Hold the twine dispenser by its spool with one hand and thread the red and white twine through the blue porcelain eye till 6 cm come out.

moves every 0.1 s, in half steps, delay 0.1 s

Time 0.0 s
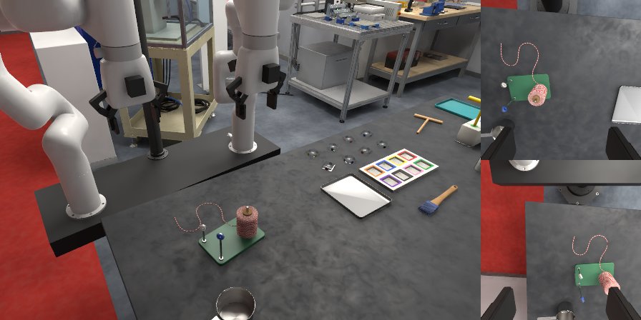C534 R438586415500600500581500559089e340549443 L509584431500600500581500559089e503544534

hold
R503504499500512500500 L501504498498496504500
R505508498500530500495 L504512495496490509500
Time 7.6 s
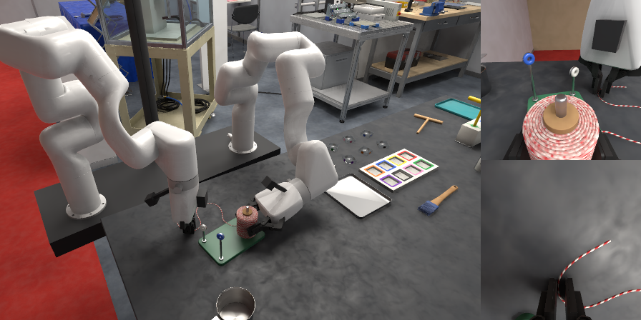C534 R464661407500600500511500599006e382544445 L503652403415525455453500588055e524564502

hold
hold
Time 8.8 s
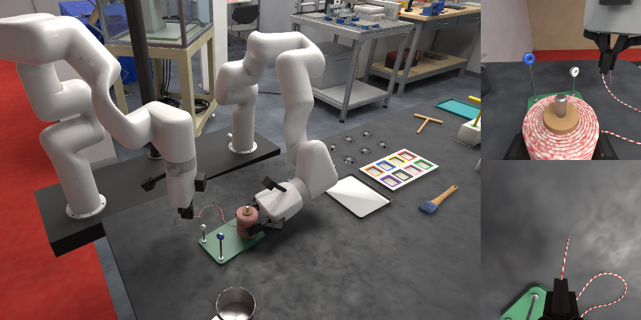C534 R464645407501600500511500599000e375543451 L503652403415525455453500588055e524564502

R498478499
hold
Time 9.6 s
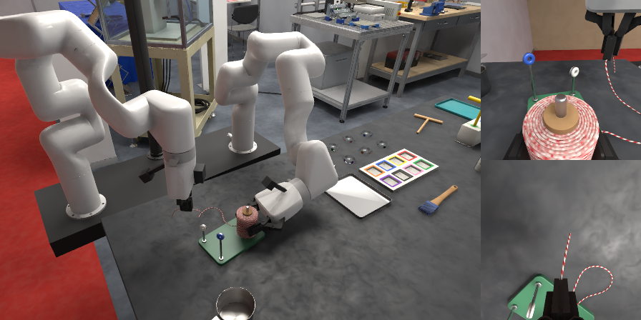C534 R464641407500600500511500599000e374543452 L503652403415525455453500588055e524564502

R501494498500494500500 L500498500503500499500
R502488494499488502500 L501496498505500498500
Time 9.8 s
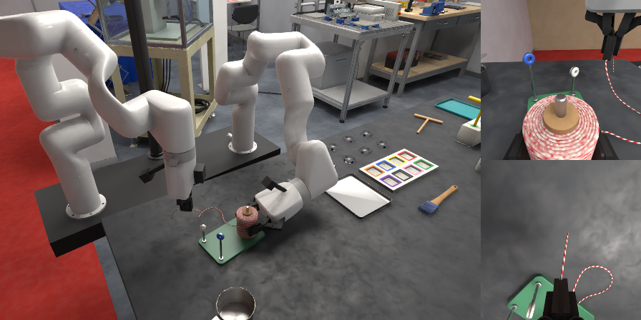C534 R464641407500600500510500599000e374543452 L503652403415525455453500588055e524564502

R504478491497482501500 L500490496510500498500
R504474491497478501500 L499484493515500495500
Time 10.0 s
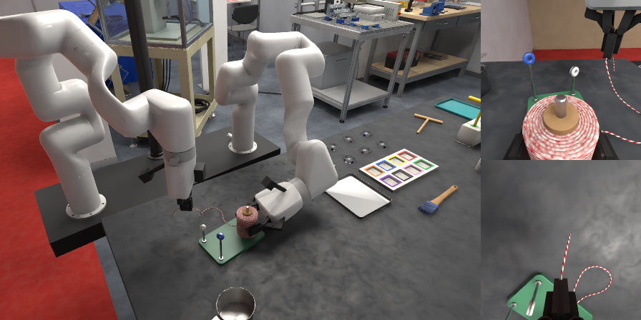C534 R464639406500600499505501600000e374543452 L503652402415527455453499588056e523563502

R505466489497472501500 L498476490518500494500
R505462487497466501500 L495470487520500493500
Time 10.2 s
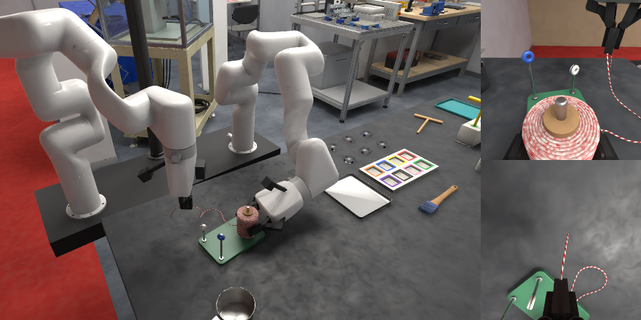C534 R464636405500600498497502600000e374543452 L503651402416531457453495588056e522562503

R506462485497464503500 L494466484522500494500
R506460485497464503500 L494462484523500492500
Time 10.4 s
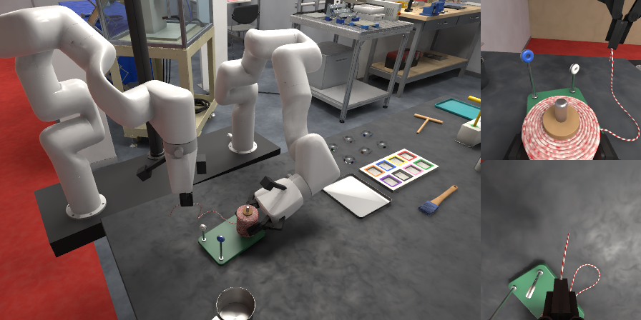C534 R465633404500600498487502599000e373543452 L502649401416535459453490588056e521562503

R509466484497464503500 L496464483525500491500
R509472484497464501500 L497464481525500491500
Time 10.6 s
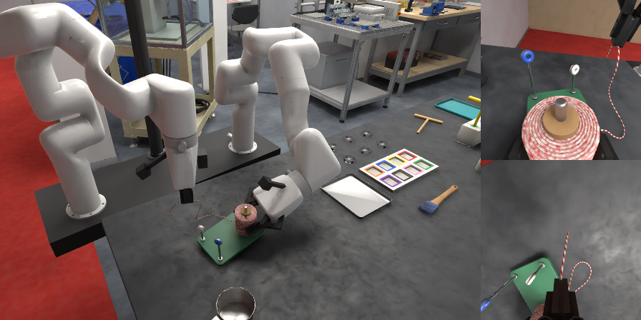C534 R466628402499600496471503596000e374543452 L501646399418543463452483586056e518560504

R511480483497464501500 L496470479527500492500
R514486482496464500500 L496474479525500493500
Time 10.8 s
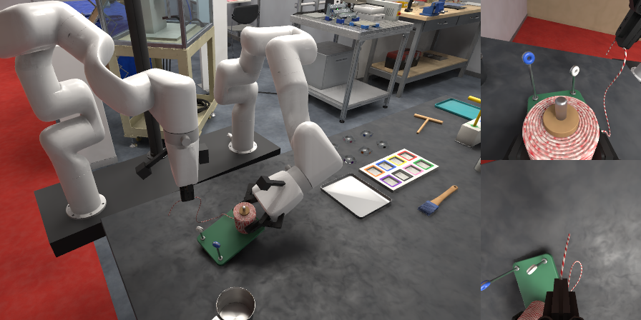C534 R467626400500600495459504591000e374543451 L501643397419549468452476584056e517560503

R517492481496462500500 L496476479522500494500
R517498481496462500500 L495478481520500493500
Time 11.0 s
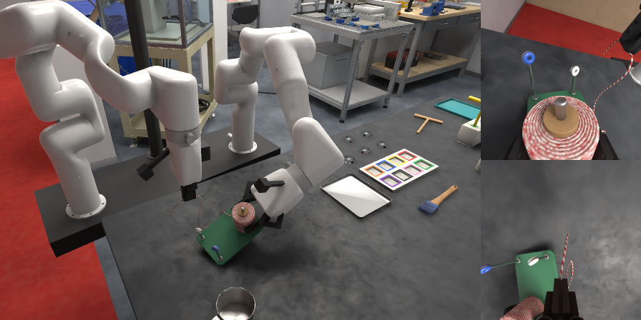C534 R468624398500600494448506585000e375543451 L500641395420554472451469582055e516561502

R517500481496464500500 L494480482518500494500
R519500482496464500500 L495484485515500495500
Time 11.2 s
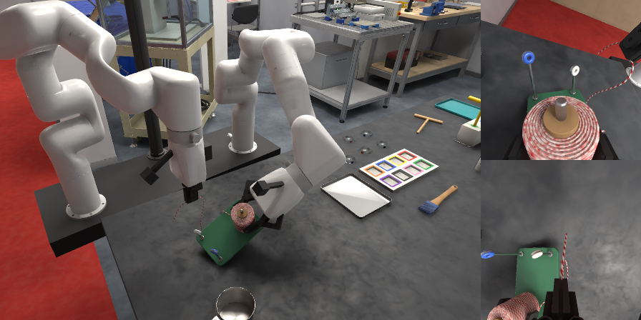C534 R470624396501600492436507577000e376543449 L500639393422558477450465579055e516563500

R519502482496464498500 L498486490510500498500
R519500482496464498500 L500490494506498500500
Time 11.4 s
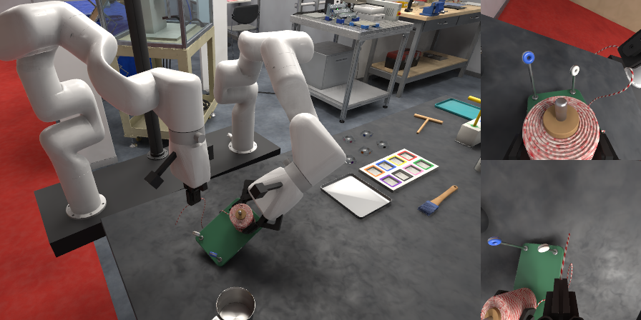C534 R472625395502600491427507568000e378543448 L499638392423561480450462577055e515564499

R517498481494464498500 L501492498
R517500481496464498500 L501492498
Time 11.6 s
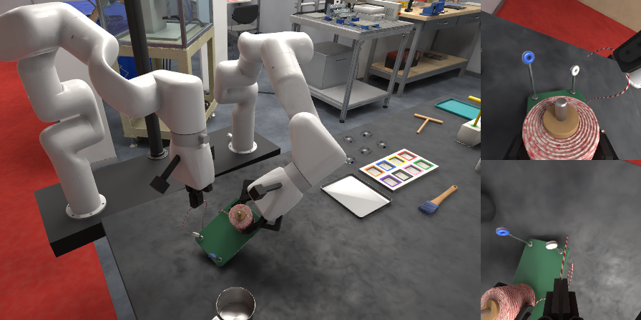C534 R474624393504599490419509558000e379543447 L499638391423561480449460576055e515564499

R517502481496464498500
R519498480497464497500
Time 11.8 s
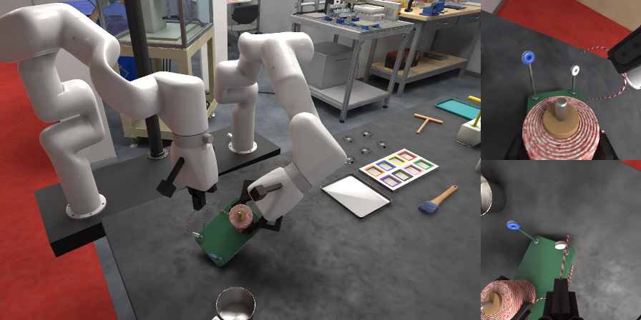C534 R475625391505599490414509549000e379544447 L499638391423561480449460576055e515564499

R518502484497462497500
R517500481497464497500
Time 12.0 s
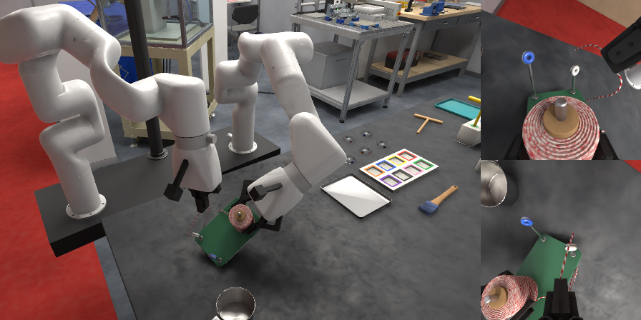C534 R478625389508599490407511534000e381544445 L499638391423561480449460576055e515564499

R519500482497464497500
R521502481497466497500
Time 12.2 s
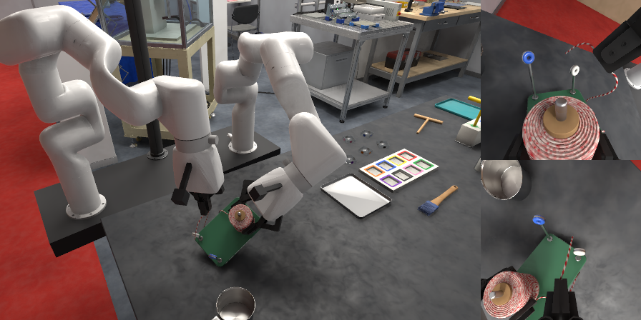C534 R480625387510599490403512522000e382544444 L499638391423561480449460576055e515564499

R523506482496470498500
R528506486498474499500
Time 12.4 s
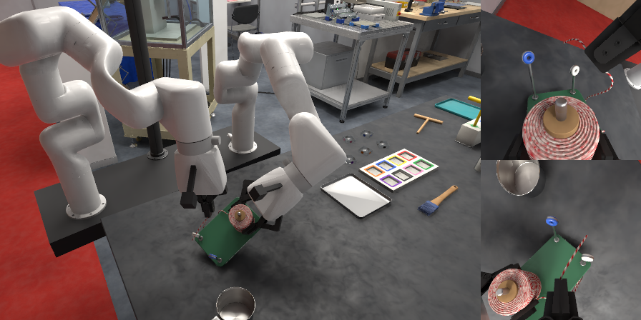C534 R481625385512599490402513513000e383544443 L499638391423561480449460576055e515564499

R525506491498480499500
R518506493501488498500
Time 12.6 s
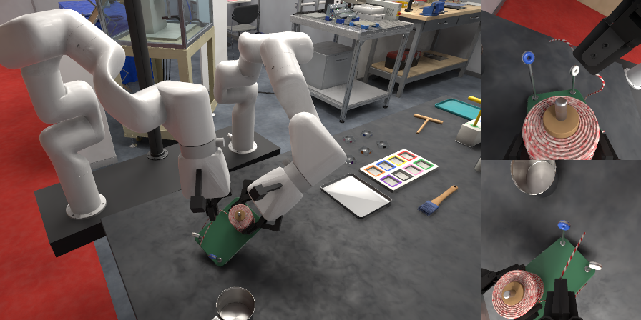C534 R484625384513599491401513503000e385545441 L499638391423561480449460576055e515564499

R510504498501494498500
hold
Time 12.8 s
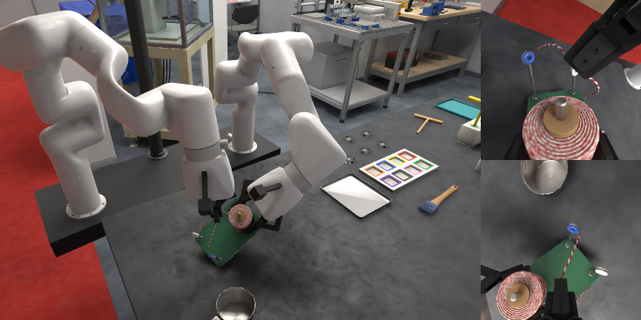C534 R486626383514599492401514498000e386546440 L499638391423561480449460576055e515564499

R500500500
hold
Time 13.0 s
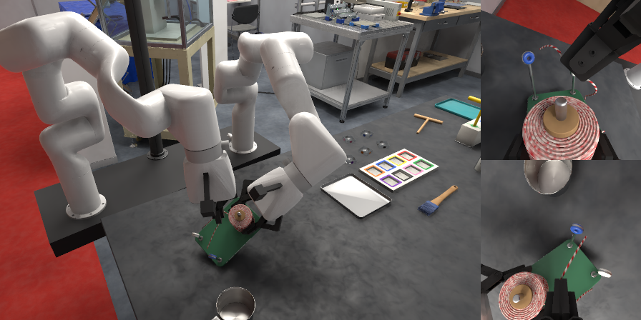C534 R487626383514599492401514497000e387546440 L499638391423561480449460576055e515564499

R500500500
R502500501
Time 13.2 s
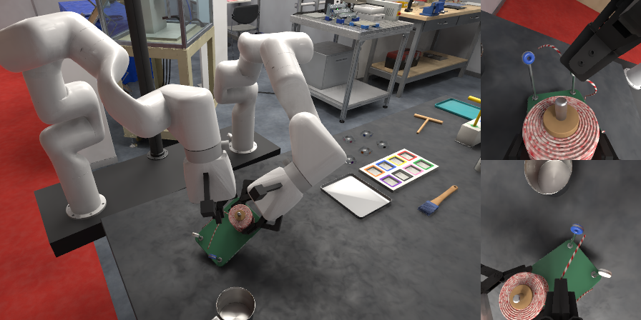C534 R487626383514599492401514497000e387546440 L499638391423561480449460576055e515564499

R504504502
R506508502
R508510501
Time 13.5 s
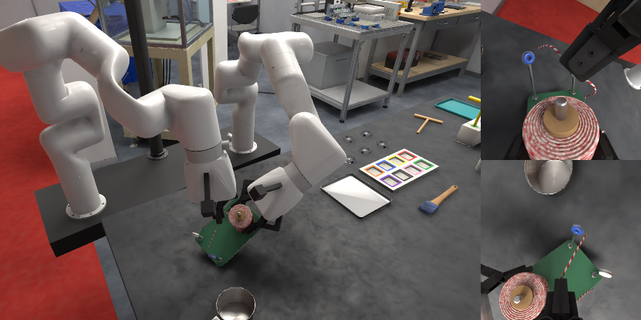C534 R487627383514599492401514497000e387546439 L499638391423561480449460576055e515564499

R508510501
R508510501
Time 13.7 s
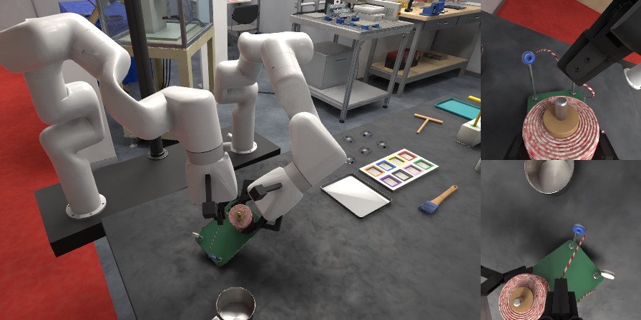C534 R488628383514599492401514497000e388546439 L499638391423561480449460576055e515564499

R508508501
R507508499
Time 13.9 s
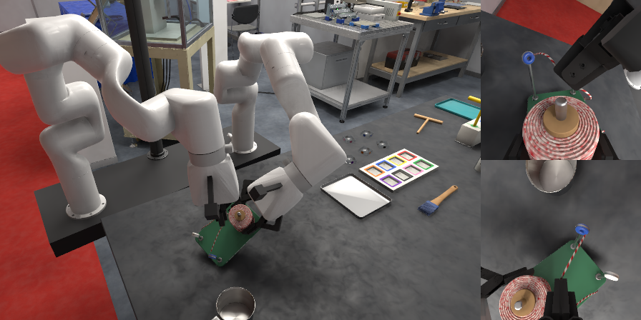C534 R489629383514599492401514497000e388546439 L499638391423561480449460576055e515564499

R503508497
R500506496
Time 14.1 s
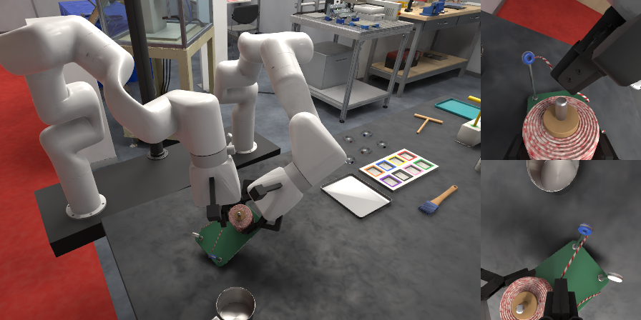C534 R490630383514599492401514497000e389547438 L499638391423561480449460576055e515564499

R498506495
R496504494
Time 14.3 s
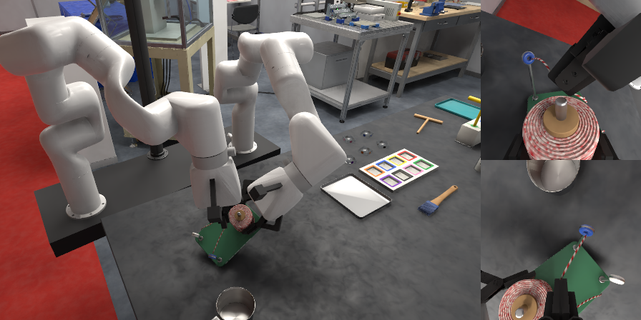C534 R490630383514599492401514497000e389547438 L499638391423561480449460576055e515564499

R498506495
R498504495
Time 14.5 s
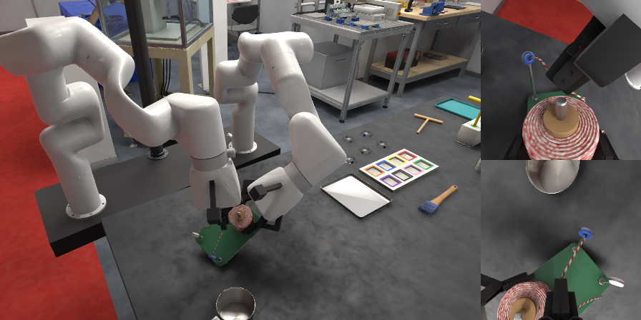C534 R489631382514599492401514497000e389547438 L499638391423561480449460576055e515564499

R498504495502500501500
R496504494506498500500
